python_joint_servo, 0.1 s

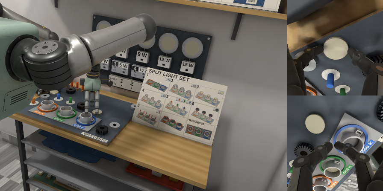R joints 110 27 -118 113 -67 9 -38, 472 -122 94, 0 -1 -100, -85 -52 0, 2, tips 0 -14 145, 23 103 129, 0 6 147, -23 102 129. L joints 103 28 -127 85 -60 14 -62, 590 213 33, -1 0 -100, 87 -49 -1, 45, tips 0 33 145, 23 -94 136, 0 -30 146, -23 -91 138. Torso joints 702. Base. Camera -389 -651 626, 87 27 -41, 35 -93 13
right.servo_j([1.913, 0.471, -2.053, 1.974, -1.167, 0.151, -0.658])
right.gripper.move(0.002)
right.move_thumb(0.000, -0.014, 0.145)
right.move_index(0.023, 0.103, 0.129)
right.move_middle(0.000, 0.006, 0.147)
right.move_ring(-0.023, 0.102, 0.129)
left.servo_j([1.796, 0.480, -2.210, 1.483, -1.055, 0.245, -1.087])
left.gripper.move(0.045)
left.move_thumb(0.000, 0.033, 0.145)
left.move_index(0.023, -0.094, 0.136)
left.move_middle(0.000, -0.030, 0.146)
left.move_ring(-0.023, -0.091, 0.138)
torso.move(0.702)
base.move(0.000, 0.000, 0.000)

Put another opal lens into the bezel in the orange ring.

right.servo_j([1.916, 0.469, -2.054, 1.966, -1.167, 0.157, -0.680])
right.gripper.move(0.005)
right.move_thumb(0.000, -0.015, 0.145)
right.move_index(0.023, 0.102, 0.129)
right.move_middle(0.000, 0.013, 0.147)
right.move_ring(-0.023, 0.103, 0.129)
left.servo_j([1.800, 0.482, -2.209, 1.485, -1.058, 0.247, -1.087])
left.gripper.move(0.031)
left.move_thumb(0.000, 0.030, 0.144)
left.move_index(0.023, -0.096, 0.134)
left.move_middle(0.000, -0.024, 0.146)
